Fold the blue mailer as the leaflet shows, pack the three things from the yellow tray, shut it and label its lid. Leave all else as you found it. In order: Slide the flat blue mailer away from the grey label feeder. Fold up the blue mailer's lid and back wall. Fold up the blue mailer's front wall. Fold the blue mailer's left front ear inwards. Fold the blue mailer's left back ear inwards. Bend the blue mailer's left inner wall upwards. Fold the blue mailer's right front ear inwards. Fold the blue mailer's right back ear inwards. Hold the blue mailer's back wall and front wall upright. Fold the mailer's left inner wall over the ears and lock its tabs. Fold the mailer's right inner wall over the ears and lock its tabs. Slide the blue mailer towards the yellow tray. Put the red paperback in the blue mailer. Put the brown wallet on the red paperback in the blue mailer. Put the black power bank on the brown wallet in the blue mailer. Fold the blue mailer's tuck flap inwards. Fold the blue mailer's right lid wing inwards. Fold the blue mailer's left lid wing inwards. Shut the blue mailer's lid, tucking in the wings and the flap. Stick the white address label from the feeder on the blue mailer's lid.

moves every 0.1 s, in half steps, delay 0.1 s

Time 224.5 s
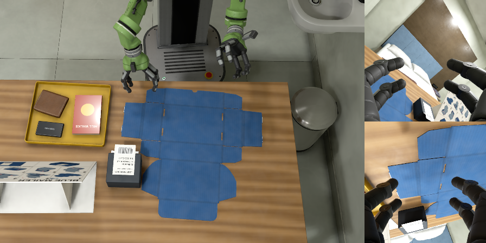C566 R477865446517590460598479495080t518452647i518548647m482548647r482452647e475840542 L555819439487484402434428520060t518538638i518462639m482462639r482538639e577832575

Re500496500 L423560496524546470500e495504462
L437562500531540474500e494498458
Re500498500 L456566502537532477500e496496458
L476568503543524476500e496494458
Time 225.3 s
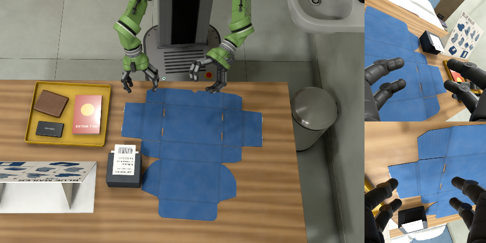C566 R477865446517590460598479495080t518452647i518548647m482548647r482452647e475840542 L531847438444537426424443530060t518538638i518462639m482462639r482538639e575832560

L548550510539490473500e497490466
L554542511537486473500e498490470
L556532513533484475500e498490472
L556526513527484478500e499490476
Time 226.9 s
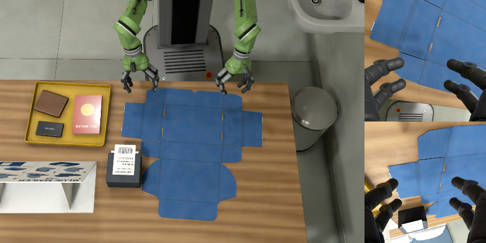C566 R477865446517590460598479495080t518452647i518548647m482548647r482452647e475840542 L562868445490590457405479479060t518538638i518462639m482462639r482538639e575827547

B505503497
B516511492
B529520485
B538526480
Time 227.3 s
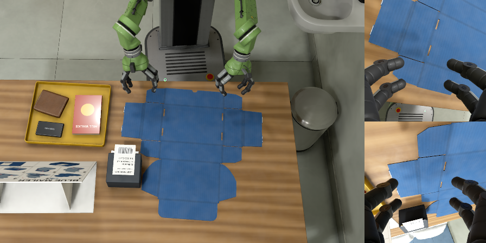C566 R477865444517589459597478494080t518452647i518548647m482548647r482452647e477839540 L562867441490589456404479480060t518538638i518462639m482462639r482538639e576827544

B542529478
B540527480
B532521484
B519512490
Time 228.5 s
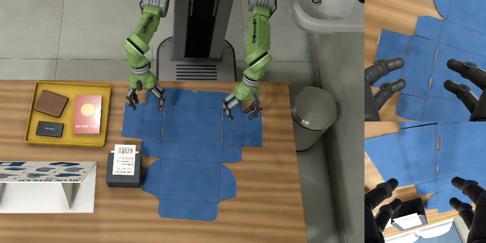C566 R482866428514590458597479487080t518452647i518548647m482548647r482452647e489839523 L567868418486590458403479487060t518538638i518462639m482462639r482538639e588827520

hold
hold
E501504
E502516
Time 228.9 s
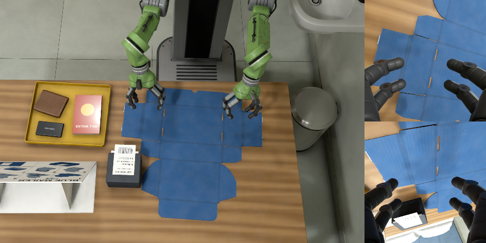C566 R482865428514590458597479487080t518452647i518548647m482548647r482452647e489840524 L567867419486590458403479487060t518538638i518462639m482462639r482538639e589827520

E504527
E504527
hold
hold
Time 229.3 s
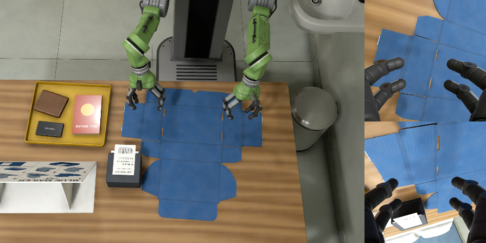C566 R482866428514590458597479487080t518452647i518548647m482548647r482452647e489840523 L567868419486590458403479487060t518538638i518462639m482462639r482538639e589827520

hold
hold
hold
hold
R501502494 L501502496
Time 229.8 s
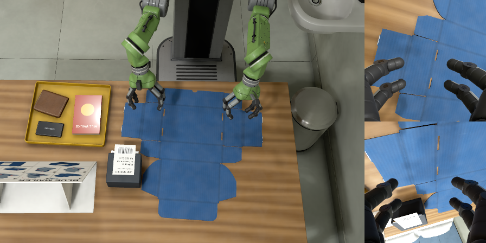C566 R482865428514590458597479487080t518452647i518548647m482548647r482452647e489840523 L567868419486590458403479487060t518538638i518462639m482462639r482538639e589827520

R501522457 L502522459
R503542418 L503542416
R503554395 L502554393
R500558392 L502558391
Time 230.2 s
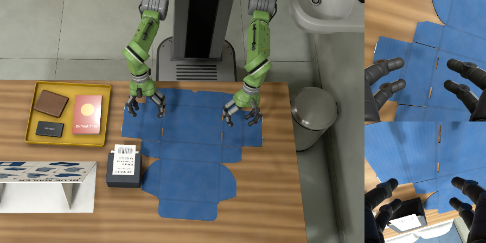C566 R482869422514590458597479487080t518452647i518548647m482548647r482452647e488839516 L567871413486590458403479487060t518538638i518462639m482462639r482538639e588826511

R500564400 L502562402
R497564417 L499564416
R496554454 L498554453
R502540489 L503540493
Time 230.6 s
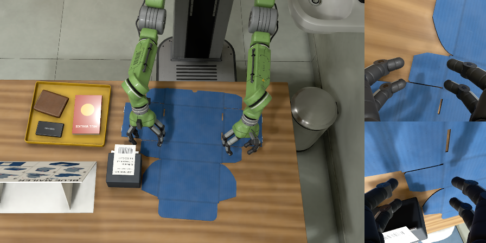C566 R482885397514590460597479487080t518452647i518548647m482548647r482452647e486834499 L567887388486590459403479487060t518538638i518462639m482462639r482538639e586821490

R516520529 L510522537
R531520561 L517514570
R539518571 L528512584
R541518571t502500500 L536512586m500494502
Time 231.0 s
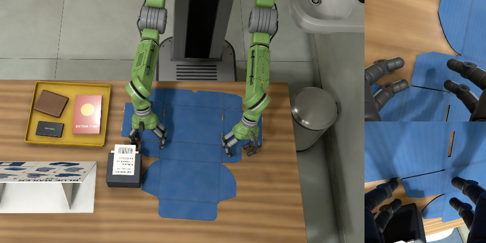C566 R485888400513590458597480487080t517452647i518548647m482548647r482452647e488837503 L569890392486589458403479487060t518538638i518462639m482466637r482538639e587825495

R544518573 L543512587m500493502
R547518576 L545512591m500492502e518536588
R547518576 L543512591m500491502
R544516573t503501501 L541512588m500490502
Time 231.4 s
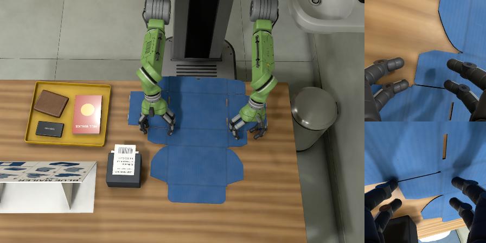C566 R493888414512590457597481487081t517451646i518548647m482548647r482452647e492843517 L577890410486589457403479488060t518538638i518462639m482467637r482538639e591832514

R537516562 L534512577m500489503
R529518549t503502501 L529512561m500489503
R517518531 L518512535m500488503
R508518517t503502501
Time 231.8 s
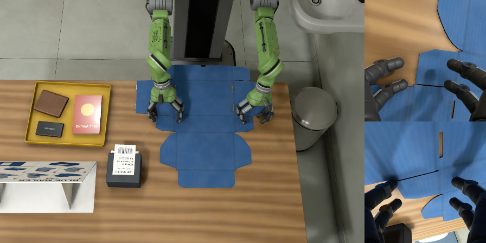C566 R501888426512590457597481488080t518451647i518548647m482548647r482452647e494845528 L585890425486589457403479488060t518538638i518462639m482466637r482538639e593835528

Rt503501500 L502514508m500488503
Lm500487503
R504512509 L503508505m500486503
R503480516505500495500 L508480498503502504500
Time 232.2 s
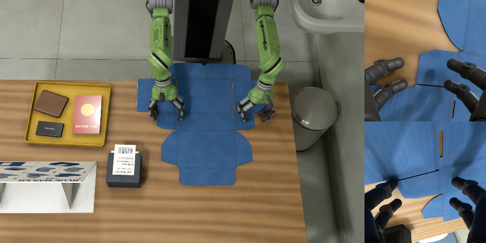C566 R501888427512590457597481488080t518452646i518548647m482548647r482452647e494845529 L585890426486589457403479487060t518538638i518462639m482465637r482538639e593835530

R504450528512498498500t503501501 L511452485506506507500m500486503
R517452554519496502500t500500501 L503450454514518518500m500496500
R534482583526492505500t498500500 L494470432522528528500m500507499
R538500584526492507500 L489484429523530530500m500509498
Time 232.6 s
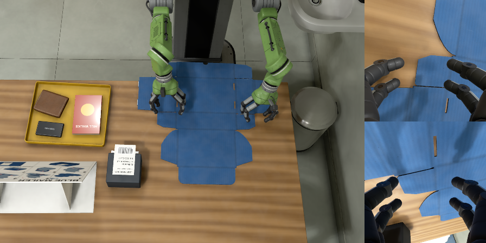C566 R502881431512592463598482488079t521453647i518548647m482548647r482452647e494843530 L586884423482590461403476490060t518538638i518462639m482452641r482538639e594831521

R534504573524494505500 L489492439520528528500m500508499
R531506569522494506500t499499500 L489498445520526527500m500504499
R535506579524492505500 L484514454517522521500
R538506586528490506500 L480532463512518516500
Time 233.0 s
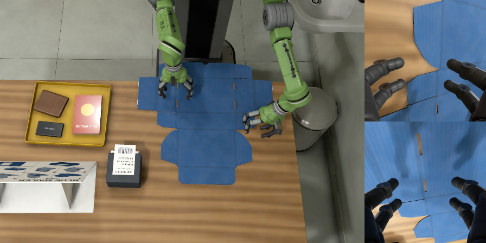C566 R510882448509597480599488490079t519453647i518548647m482548647r482452647e495841536 L583882409456588483410456504060t518538638i518462639m482461639r482538639e601819493

R542506591530490508500e503484514 L483530479506510511500
R542506595530490508500e501486514 L491512494
R539520590528490508500e499486515 Le498502498
R534540577524492507500
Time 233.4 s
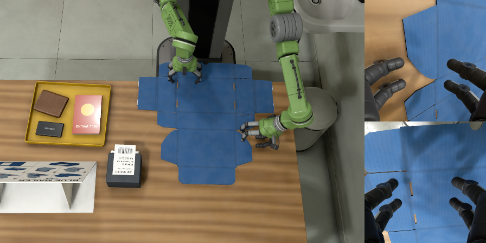C566 R518883466504600499600496495080t518452647i518548647m482548647r482452647e495838541 L580887402445584496417446510060t518538638i518462639m482462638r482538639e603812478

R521548551517496503500
R506540521508498500500
R501522504 L478500501
R498514502m500501500 L447500501e474514503
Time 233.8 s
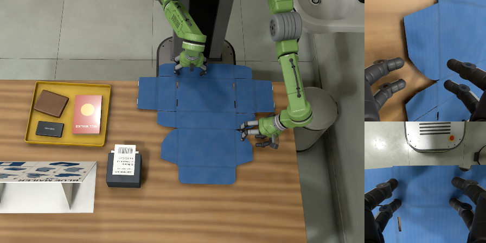C566 R524891480500599513600500499080t518452647i518548647m482547647r482452647e495838543 L580887403446584495416446510060t518538638i518462639m482462638r482538639e603812479

L429498504497504507500
Rm500502500r500501500 L427494505495510515500
L449492502495508515500
L478496503
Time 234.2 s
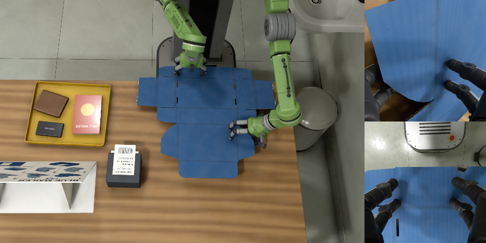C566 R524892480500599513600500500080t518452647i518548647m482547646r482452646e495839543 L567886403441581496420442514060t518538638i518462639m482462638r482538639e598815480

Rm500501501
Rm500502501 Li500502500
hold
R498482488r500502501
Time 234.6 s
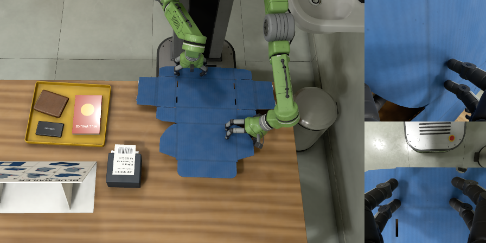C566 R524892480500599513600500499080t518452647i518548647m482547646r482451646e495839543 L564886403438579496422440516062t518538638i518461639m482462638r482538639e597815480

R497450468 L496500503500500500500i500503500
R496450440r500501500e519464443 Li500502500e500502500
R495474419m500499500r500499500
R495504415r500499500
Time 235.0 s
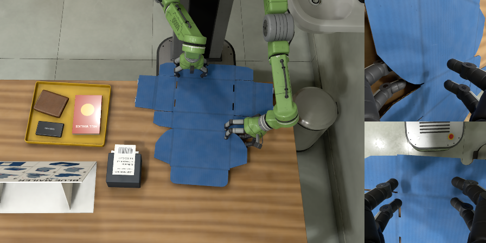C566 R523885473500599514600500500080t518452647i518548647m482550647r482453647e497834536 L564886403438579496422440516060t518538638i518462639m482462638r482538639e597815480

R494524424
R496538450 Li500500499
R496544480
R498536500 L496484509491506508500
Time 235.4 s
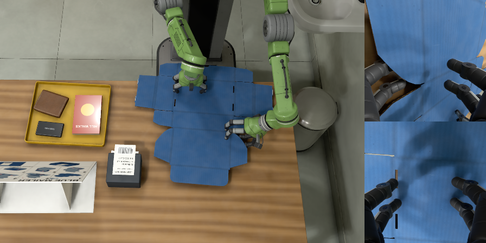C566 R523889457500599515600500500080t518452647i518548647m482549647r482452647e501834522 L564886403438579496422440515060t518538638i518463639m482462638r482538639e597815480

L489470517479516519500
Rm500499501r500501501 L492454532465530530500
Rr500502501 L500438547452544536500i500505500
R495526507 L503438565438554537500i500508500
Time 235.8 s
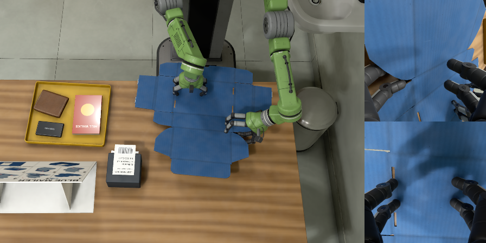C566 R523891456500599512600500500080t518452647i518548647m482548646r482450646e501835522 L563880407429570493432434533066t518538638i518457638m482462638r482538639e599819486

L506446576426558536500i500510499
Rm500500502r500504502 L507462584424554526500i500511499
L505474583428544515500i500512499m500502500
Rm500501502r500505502 L496490529475516505500i500511499
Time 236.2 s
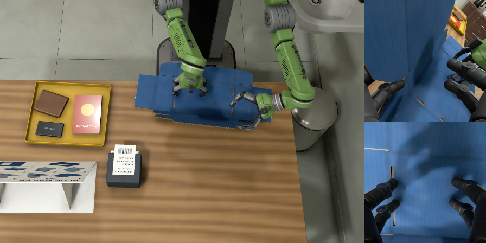C566 R523891456500599511600500499080t518452647i518548647m482547645r482449646e501835522 L565868423412548494469454583064t518538638i518458638m482460638r482538639e603828501

Rm500502503r500506502 L484508452538482496500i500510499m500503500
Rr500507502 L480528412571462487500m500503500
R496526511m500503502r500507502 L482544412573456479500m500502500
R473502510510512498500r500508502 L488538443549466482500i500503500m500501500
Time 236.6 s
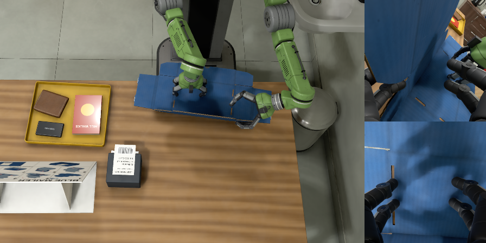C566 R523891456500599511600500499080t518452647i518548647m482546646r482449646e501835522 L564869421413549494467450580057t518538638i518465638m482462638r482538639e603825496

R444470508513532493500m500503501r500508501 L497516476520482490500i500501500m500499500
R424458499516558488500 Li500499500
R415468495517582484500m500499499r500498499 L499496504i500498500
R413486494517594482500m500498499r500495499 Li500497500
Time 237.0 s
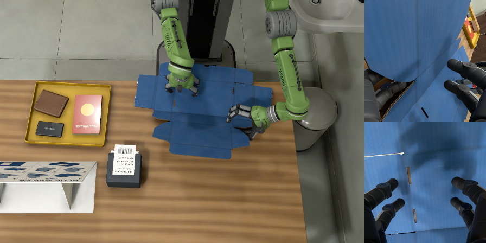C566 R513886455508598517597496475080t518452647i518548647m482550648r482457648e497831522 L562875410419558494449434555054t518538638i518468638m482463638r482538639e602821489

R412492490517598482500e461486490 Li500497501
R414494487519598484500 Li500497501
R416496489519596484500
R423508492515590485500 Li500498500
